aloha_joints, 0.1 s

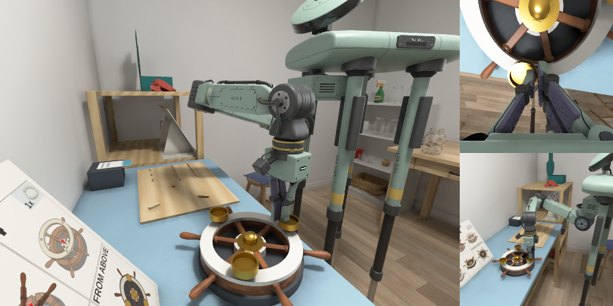R joints -2 106 -83 120 107 -88 -83, 403 368 882, 0 1 -100, 44 -90 -1, 4. Torso joints 607. Base. Camera 576 770 1144, -12 -95 -28, -99 13 0
[-0.031, 1.849, -1.446, 2.098, 1.868, -1.530, -1.456, 0.03, 0.607, 0.000, 0.000, 0.000]

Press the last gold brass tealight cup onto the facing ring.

[-0.032, 1.857, -1.449, 2.095, 1.880, -1.529, -1.461, 0.00, 0.606, 0.000, 0.000, 0.000]
